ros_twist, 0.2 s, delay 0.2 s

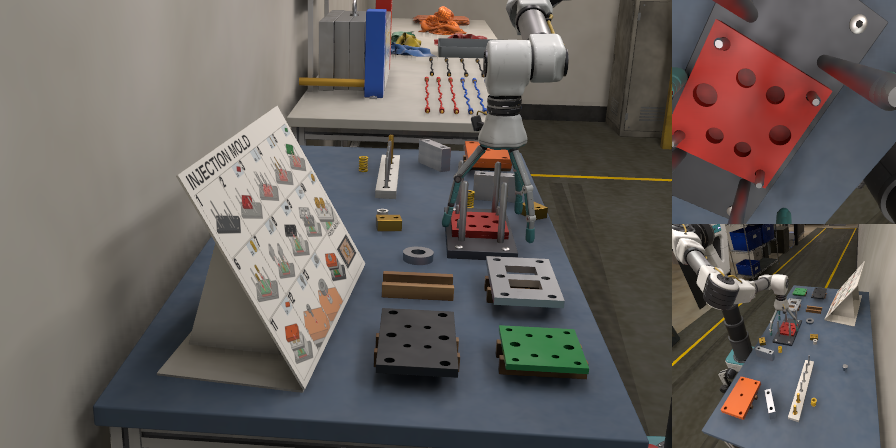R 410 -105 30, -3 0 -100, -100 5 3, 171, tips 0 -96 200, 78 45 200, -78 45 200. Base. Camera 672 1365 532, 2 -94 -33, -100 -3 1

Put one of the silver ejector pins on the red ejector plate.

twist: {linear: {x: -0.004, y: -0.002, z: 0.027}, angular: {x: 0.00, y: 0.00, z: 0.00}}
gripper: {position: 0.171}
thumb: {thumb_x: 0.000, thumb_y: -0.006, thumb_z: -0.004}
index: {index_x: 0.000, index_y: 0.000, index_z: 0.000}
middle: {middle_x: 0.000, middle_y: 0.000, middle_z: 0.000}
cmd_vel: {linear: {x: 0.000, y: 0.000}, angular: {z: 0.00}}
